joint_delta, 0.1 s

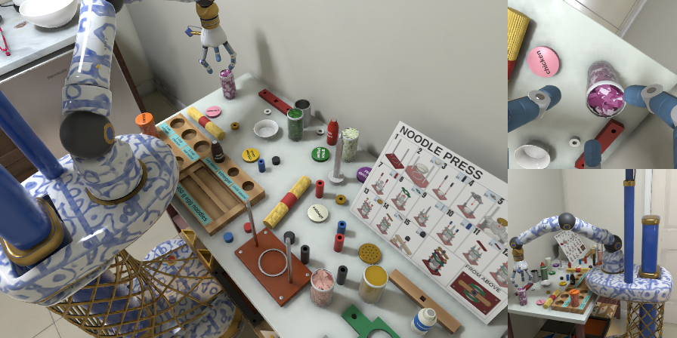R joints -48 53 -38 75 33 63 6, 568 248 154, 0 -1 -100, 100 1 0, 66, tips 0 -41 147, 36 20 147, -35 20 147. Torso joints 565. Base. Camera 31 -720 878, 34 54 -77, 77 -63 -10

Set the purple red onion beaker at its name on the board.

R524529508448505510504499i500500500m500500500 B500500500
